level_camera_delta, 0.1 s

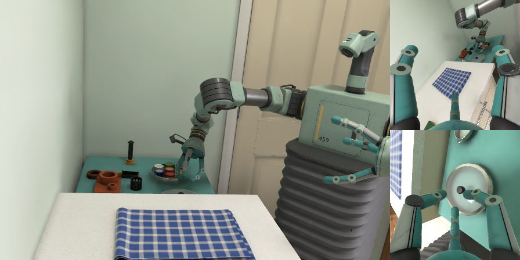R 20 561 1253, -20 70 -68, 19 71 68, 37, tips 0 -27 146, 23 14 146, -23 13 146. L 370 271 848, -80 8 60, 60 3 80, 142, tips 0 82 147, 71 -41 147, -71 -41 147. Base. Camera 1455, 3 29 96, 100 -9 0

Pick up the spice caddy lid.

R501516491499497500501t500501500i500500500m500500500 L500500500500500500500 B500500500
